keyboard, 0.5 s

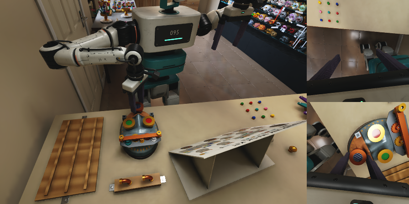R -57 500 479, 0 100 0, -45 0 -89, 59. L 378 296 726, 0 100 0, -93 0 -38, 128. Base. Camera 610, 3 70 71, 100 -4 0

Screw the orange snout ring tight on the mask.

R> w1 e57 x6
